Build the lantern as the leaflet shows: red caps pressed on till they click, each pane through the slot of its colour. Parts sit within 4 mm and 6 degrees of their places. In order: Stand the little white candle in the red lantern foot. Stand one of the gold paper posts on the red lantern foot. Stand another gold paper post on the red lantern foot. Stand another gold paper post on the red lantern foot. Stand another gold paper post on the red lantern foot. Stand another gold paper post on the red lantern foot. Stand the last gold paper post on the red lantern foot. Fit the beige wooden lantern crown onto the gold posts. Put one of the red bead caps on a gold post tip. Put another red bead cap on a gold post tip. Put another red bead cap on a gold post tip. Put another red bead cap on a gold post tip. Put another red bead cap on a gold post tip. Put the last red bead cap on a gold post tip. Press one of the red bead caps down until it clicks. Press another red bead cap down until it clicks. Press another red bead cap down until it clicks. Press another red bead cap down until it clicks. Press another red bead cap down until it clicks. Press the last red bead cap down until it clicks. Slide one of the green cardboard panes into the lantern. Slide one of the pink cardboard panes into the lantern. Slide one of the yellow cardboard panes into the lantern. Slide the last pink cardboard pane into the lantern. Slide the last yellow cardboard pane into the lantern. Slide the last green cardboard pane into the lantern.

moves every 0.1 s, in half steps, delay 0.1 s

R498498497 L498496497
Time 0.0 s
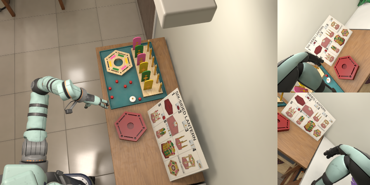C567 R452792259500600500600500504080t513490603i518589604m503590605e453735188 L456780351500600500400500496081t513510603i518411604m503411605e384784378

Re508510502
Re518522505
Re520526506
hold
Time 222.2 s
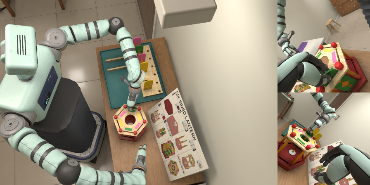C567 R510811303505595532528468590025t513521604i518558605m503559605e441742273 L497818365506600495523504597000t513468604i520455605m506455605e475761455

Lt501494499i499503500m499503499
Lt500498500i500501500m500501500
Lt500501500i500499500m500499500
hold
Lt500502499i500498499m500498499
Lt500502500i500497500m500497500
Lt500505500i500495500m500494500
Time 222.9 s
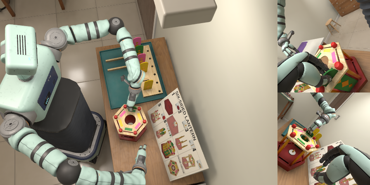C567 R510811303505595532528468590025t513521604i518558605m503559605e441742273 L497818365506600495523504597003t513469604i520453605m506454605e475761455

Lm500494500
Lt500503500i500497500
hold
L498494501t500502500i500497500m499497500
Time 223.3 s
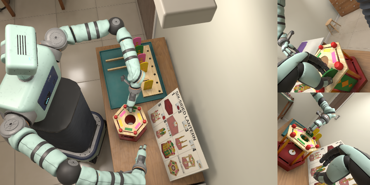C567 R510811303505595532528468590025t513521604i518558605m503559605e441742273 L497818365506600495523504597013t513474604i520449605m506448605e475761455

L498482501t500503500i500496500m499497500
L498466504
L498454516500498500500
L500450533502494499500
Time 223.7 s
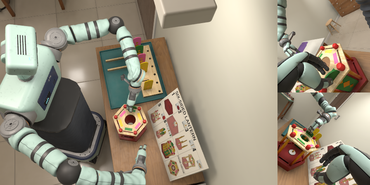C567 R510811303505595532528468590025t513521604i518558605m503559605e441742273 L497814365506600495523504597019t513476604i520445605m505445605e475760456

L504458562503492501500
L507466586501488502500
L509478599501486502500
L511488602504484502500
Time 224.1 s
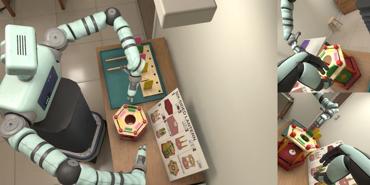C567 R510811302505595532528468590025t513521604i518558605m503559605e441742273 L498806378506600496516503599020t513477604i520444605m505445605e470754467

L513494601504484502500e454480558
L512496600504484502500
L513500598504482502500
L514502600504482502500
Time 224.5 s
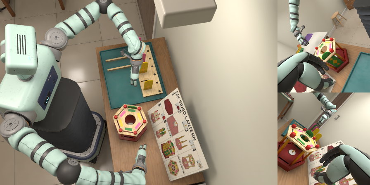C567 R510810303505595532528468590025t513521604i518558605m503559605e441742273 L501804400505600499504501600020t513477604i520444605m505445605e459749481

L514504600504482502500
L514506600504482502500
L514508600504484502500
L516510599504484502500
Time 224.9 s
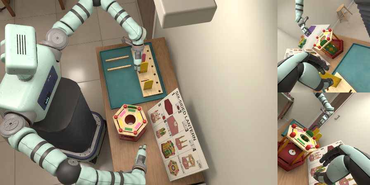C567 R510811303505595532528468590025t513521604i518558605m503559605e441742273 L505806423503600501490499599020t513477604i520444605m505445605e448747490

L517512596504486502500
L514516588503490501500
L509518563503494501500
L504514536503496501500e503500498
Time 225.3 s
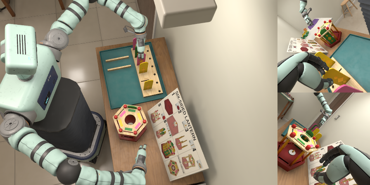C567 R510811303505595532528468590025t513521604i518558605m503559605e441742273 L509809444501600503480497598020t513477604i520444605m505445605e441746494

L500506514502498499500
L499498503
hold
hold
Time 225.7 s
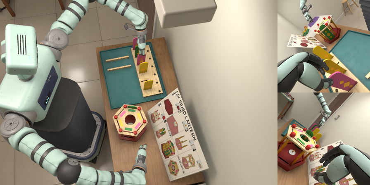C567 R510811303505595532528468590025t513521604i518558605m503559605e441742273 L510812449501600504478497598020t513477604i520444605m505445605e441746494

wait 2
L498498497
L497496495
L498496497
hold
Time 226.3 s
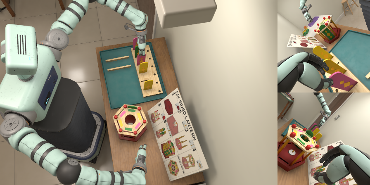C567 R510811303505595532528468590025t513521604i518558605m503559605e441742273 L510812449501600504478496598020t513477604i520444605m505445605e441746494

hold
L497510499500502500500
L498526501t500498500i500502500m500502500
L498530501500502500500t500495500i500504500m500504500
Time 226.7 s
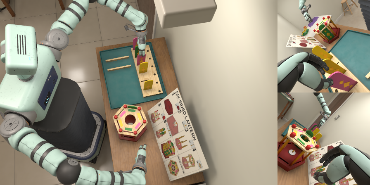C567 R510811303505595532528468590025t513521604i518558605m503559605e441742273 L510814449501600504479497598020t513477604i520444605m505445605e441746494

L498528501i500504500
L499516498t500496500i500504500m500504500
Lt500496500i500504500m500504500
Li500504500m500504500
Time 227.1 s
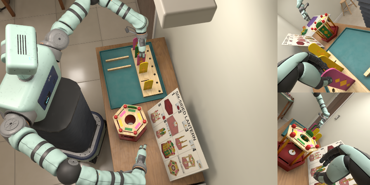C567 R510811303505595532528468590025t513521604i518558605m503559605e441742273 L510819449501600504480497598010t513472604i520449605m505449605e443749494

Lt500496500i500505500m500504500
Lt500496500i500505500m500504500
L497496499t500496500i500505500m500504500
Lt500501500i500503500m500505500
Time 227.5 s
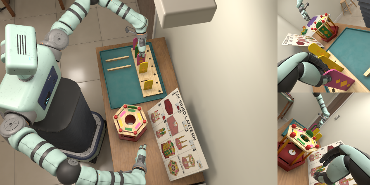C567 R510811303505595532528468590025t513521604i518558605m503559605e441742273 L510819449501600504480497598002t513468605i521454606m505454605e443749494

Lt500497499i499502499m500500499
Lt501492497i498503498m500501498
Lt501489496
L497494499t501491497i499503499m500503499
